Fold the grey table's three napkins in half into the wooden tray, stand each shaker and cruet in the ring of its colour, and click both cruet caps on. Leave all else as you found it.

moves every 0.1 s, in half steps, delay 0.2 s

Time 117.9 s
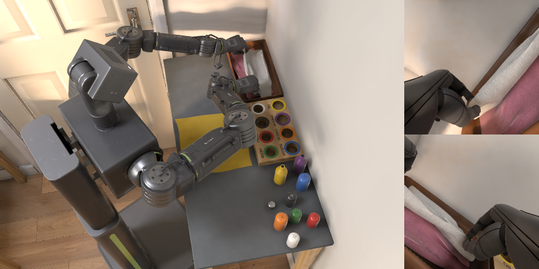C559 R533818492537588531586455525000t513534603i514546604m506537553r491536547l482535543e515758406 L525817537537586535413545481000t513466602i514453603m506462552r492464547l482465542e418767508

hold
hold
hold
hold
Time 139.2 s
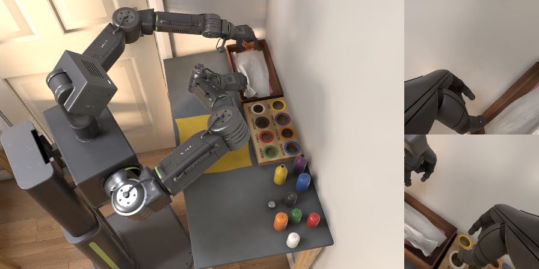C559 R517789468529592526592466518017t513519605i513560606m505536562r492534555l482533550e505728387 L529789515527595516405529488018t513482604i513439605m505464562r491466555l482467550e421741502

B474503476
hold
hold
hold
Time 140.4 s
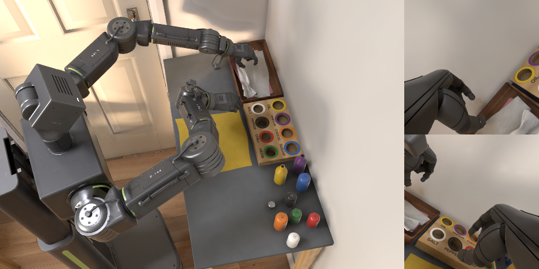C559 R511789451531592523594466510017t513519605i513560606m505536562r492534555l482533550e489729368 L528790497528595513404529497018t513482604i513439605m505464562r491466555l482467550e419742491

hold
hold
R497500484498500502500e500488494 L485500485498498502500t500501500i500498500
R493502465496500506500t500494500i500506500e501472488 L470502472498498506500t500507500i500493500
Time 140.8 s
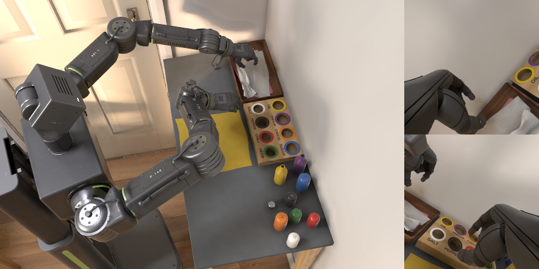C559 R511789451531592523594466510017t513519605i513560606m505536562r492534555l482533550e489729368 L528790497528595513404529497018t513482604i513439605m505464562r491466555l482467550e419742491

R488508443491500511500t500488500i500511500e506466474 L448506452495496510500t500512500i500488500
R484514426487500515500t500488500i500511500e509462465 L433512439493496511500
R482522418482500519500e507464464 L423520430491494513500
R480528418482502519500e509472463 L423526430489494515500
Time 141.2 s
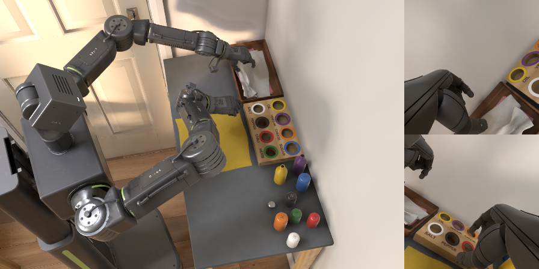C559 R510790445528594521595470511028t513512605i512567606m505536563r492534555l482533550e489725366 L523791492525596512404526495030t513490604i513431605m505464562r491466555l482467550e417741493

R478534422482502519500e511486465 L423534432489494517500
R478538426482502519500i500501500e515498463 L425538434489494517500
R477542430482500519500e514506469 L427542434489494517500
R475544434482500519500 L431544434491496517500
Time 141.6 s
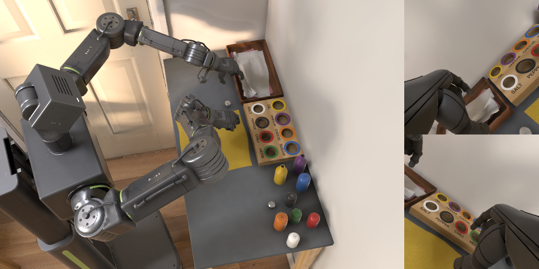C559 R507795433518598512597480513035t512506605i512572606m505536563r492534555l482533550e491720360 L511795482517598507402518490036t513494604i513427605m505464562r491466555l482467550e410741497

R471550438484500519500 L431548436491496517500
R469554439489500517500 L433552439493496515500
R464562443493498515500 L432562440495496516500
R464570447495498514500e513534483 L438570445497496514500
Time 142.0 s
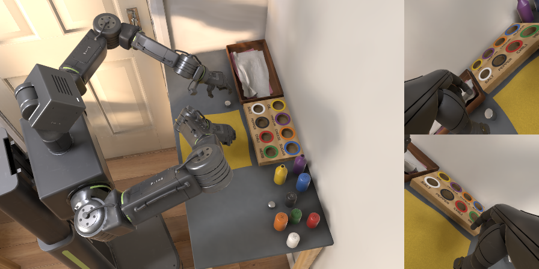C559 R503803422508600503599491514036t512506605i512573606m505536563r492534555l482533550e493721355 L499802471508600502401509487036t513494604i513427605m505464562r491466555l482467550e406743498

R473580462497498512500e510546497 L453580456497498512500
R482584476 L472584472
R493578489 L485578487
R496564496e506556504 L494564494500500502500e513528491
